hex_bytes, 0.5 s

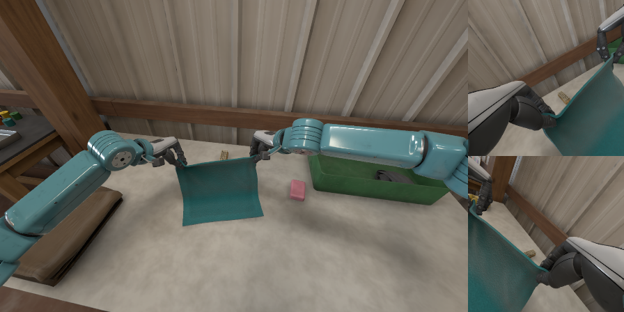R 68 402 440, -23 97 12, -30 -19 94, 0, tips 15 38 125, 22 51 126, 4 50 125. L -167 408 419, 31 94 13, -15 19 -97, 0, tips 15 -38 126, 21 -50 125, 5 -50 126. Base. Head -5 42. Camera 579, 0 67 74, 100 0 0

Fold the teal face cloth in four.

7579379A98307D8810FF48008008008008008008008008007246C998A7D57E581DFFF800800800800800800800800800800800800800800
